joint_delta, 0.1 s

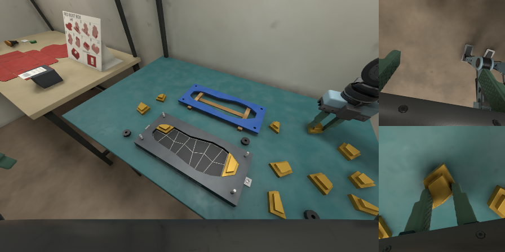R joints 117 73 -82 96 89 -95 52, 492 -468 33, -1 -1 -100, -48 -88 1, 28. L joints 119 98 -65 128 105 -108 33, 317 451 127, -1 0 -100, 0 -100 0, 110. Torso joints 342. Base. Head 0 52. Camera 211 0 386, 62 0 -78, 0 -100 0

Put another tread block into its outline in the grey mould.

R526494524541520452557488 L500501500500500501499500
